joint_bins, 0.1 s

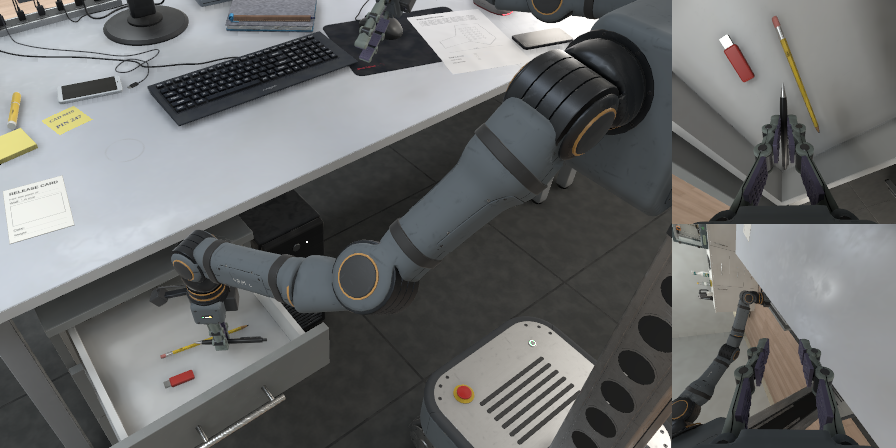R joints 71 -10 21 53 -102 -10, 609 66 396, -31 77 -56, 30 -48 -83, 40. L joints 8 43 57 46 -75 33, 399 552 49, -1 -3 -100, 83 -56 0, 7. Torso joints 570. Camera -239 753 974, 58 -42 -70, -59 -81 0

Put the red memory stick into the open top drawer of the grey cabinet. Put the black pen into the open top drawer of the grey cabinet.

128 128 128 128 128 128 96 130 126 123 126 131 126 0 128
